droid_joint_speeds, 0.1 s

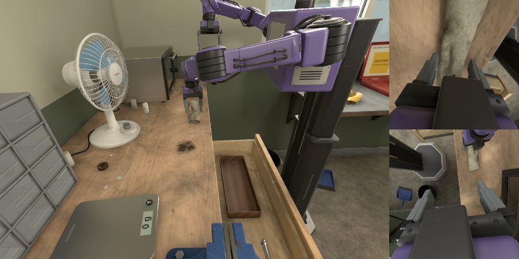R joints 129 76 70 123 -24 -103 -18, 387 -221 443, -3 37 -93, 99 15 3, 94. L joints 83 9 79 84 -69 -92 23, 466 -44 180, 0 0 -100, -98 -18 0, 64. Torso joints 817. Base. Camera 340 810 592, 13 -84 -53, -99 -11 -5

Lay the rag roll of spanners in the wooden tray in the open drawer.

[0.00, 0.00, 0.00, 0.00, 0.00, 0.00, 0.00, 0.00, -0.04, -0.02, -0.03, -0.06, -0.05, 0.05, -0.04, 0.32, 0.000, 0.000, 0.000, 0.00]
